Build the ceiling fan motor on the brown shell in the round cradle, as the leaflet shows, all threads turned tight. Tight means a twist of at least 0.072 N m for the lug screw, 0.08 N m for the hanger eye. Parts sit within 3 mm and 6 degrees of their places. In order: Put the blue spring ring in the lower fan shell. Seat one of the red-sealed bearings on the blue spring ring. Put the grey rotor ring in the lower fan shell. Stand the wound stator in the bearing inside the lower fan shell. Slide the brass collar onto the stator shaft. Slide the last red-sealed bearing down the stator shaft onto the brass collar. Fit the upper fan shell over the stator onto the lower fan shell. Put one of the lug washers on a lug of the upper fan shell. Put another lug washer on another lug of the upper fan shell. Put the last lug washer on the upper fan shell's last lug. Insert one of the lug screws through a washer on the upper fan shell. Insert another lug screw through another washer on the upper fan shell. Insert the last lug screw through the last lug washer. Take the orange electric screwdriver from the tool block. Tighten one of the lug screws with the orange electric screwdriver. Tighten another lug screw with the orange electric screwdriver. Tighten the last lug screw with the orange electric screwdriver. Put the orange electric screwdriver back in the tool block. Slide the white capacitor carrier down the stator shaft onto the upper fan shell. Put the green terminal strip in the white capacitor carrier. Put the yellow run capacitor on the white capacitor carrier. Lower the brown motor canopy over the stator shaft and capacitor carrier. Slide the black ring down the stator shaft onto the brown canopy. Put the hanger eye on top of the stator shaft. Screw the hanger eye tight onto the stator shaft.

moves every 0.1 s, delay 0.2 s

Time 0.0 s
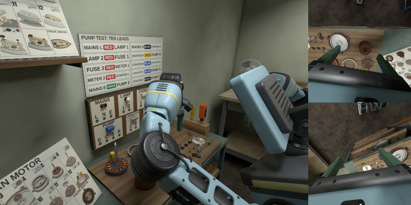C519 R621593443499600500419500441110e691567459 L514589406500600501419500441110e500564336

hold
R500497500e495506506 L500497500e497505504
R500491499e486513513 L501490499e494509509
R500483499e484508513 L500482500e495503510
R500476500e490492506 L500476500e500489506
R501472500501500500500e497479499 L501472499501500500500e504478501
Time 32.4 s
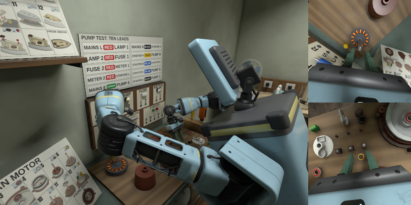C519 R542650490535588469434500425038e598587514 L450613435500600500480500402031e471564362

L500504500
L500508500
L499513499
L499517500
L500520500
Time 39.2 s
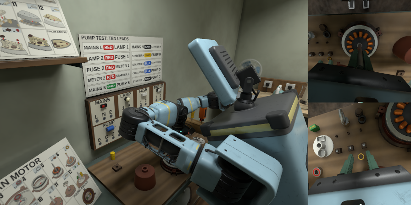C519 R542650490535588469434500425038e598587514 L529635448500600500417500445014e482568389

L501495500500500499500
hold
hold
L501496500
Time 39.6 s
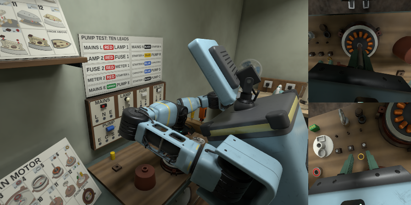C519 R542650490535588469434500425038e598587514 L529635448500600500417500445014e481568389

L501497500
L501502499500500500510
L501501499500500500508
hold
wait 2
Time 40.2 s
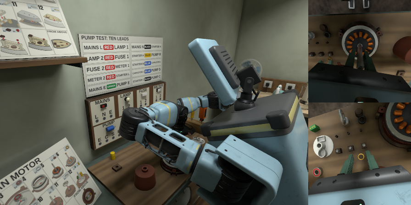C519 R542650490535588469434500425038e598587514 L529635448500600500417500445022e482568389

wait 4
L499500500
hold
hold
hold
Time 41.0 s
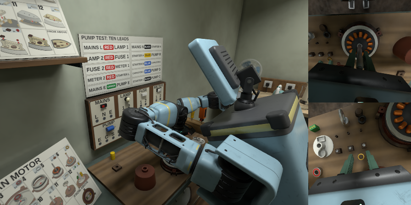C519 R542650490535588469434500425038e598587514 L529636448500600500417500445022e481569389

R500503500
R499506500
R499509500
R499511499
R500510499
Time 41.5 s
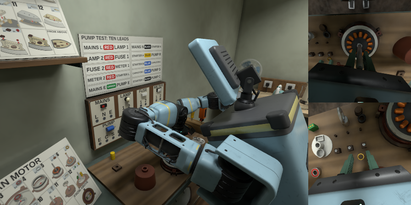C519 R542653490535588469434500425038e598588513 L529636448500600500417500445022e481569389

R500506500
R500504501
hold
R500501500
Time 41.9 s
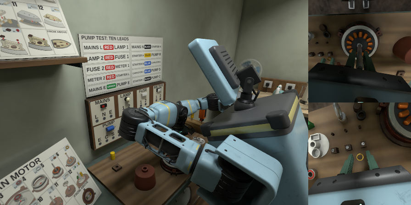C519 R542656490535588469434500425038e597590513 L529636448500600500417500445022e481569389

hold
hold
R500501500500500500462
hold
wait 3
